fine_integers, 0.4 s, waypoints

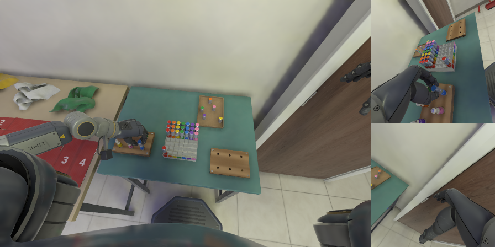R 452 -420 1210, 0 0 -100, 100 0 0, 96, tips 15 -12 123, 21 106 124, 4 106 125, -13 107 122, -28 104 102. L 347 226 951, 0 0 -100, -60 80 0, 8, tips 14 -35 125, 24 -58 126, 7 -57 125, -10 -43 56, -22 -42 51. Base. Head 7 59. Camera 100 7 1548, 51 6 -86, 12 -99 0
45168,-41997,121027,-22191,-22192,6,9600,1494,-1203,12306,2112,10564,12424,395,10633,12532,-1255,10668,12163,-2814,10436,10223,34730,22571,95144,9877,-29798,16,768,1407,-3477,12506,2438,-5808,12564,660,-5682,12501,-989,-4336,5553,-2164,-4157,5084,0,0,0,1182,10280

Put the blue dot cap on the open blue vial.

45150,-42029,121048,-22201,-22193,2,9600,1492,-1200,12307,2112,10562,12425,393,10631,12533,-1256,10666,12164,-2815,10434,10224,34737,22644,94904,3242,-31233,13,0,1724,-5580,11727,2107,-4315,11926,635,-5141,12266,-1003,-4366,5529,-2091,-4071,5164,-32,8,0,1174,10273
